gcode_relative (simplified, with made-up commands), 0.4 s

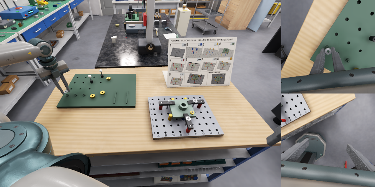R 453 -259 224, 0 0 -100, 0 -100 0, 128. L 360 694 60, 0 0 -100, 96 -28 0, 22. Base. Head 31 45. Camera 123 44 574, 61 36 -71, 51 -86 0

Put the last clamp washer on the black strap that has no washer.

T2 G91 G1 X27.5 Y-72.7 Z43.9 A0.1 B-0.2 C7.0 S0.0
